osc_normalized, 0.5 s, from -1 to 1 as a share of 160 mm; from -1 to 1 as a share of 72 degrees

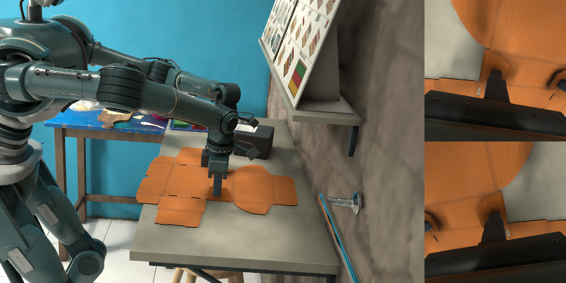R 529 -180 22, 2 16 -99, -10 -98 -16, 0. L 547 -14 22, -1 -17 -99, -10 -98 17, 0. Base. Camera 443 -1379 603, 5 94 -35, 100 -3 7

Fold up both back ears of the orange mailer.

[-0.225, -0.327, 0.134, -0.075, 0.009, 0.000, 1.00, -0.158, 0.367, 0.133, 0.071, -0.002, 0.000, 1.00, 0.000, 0.000, 0.000]
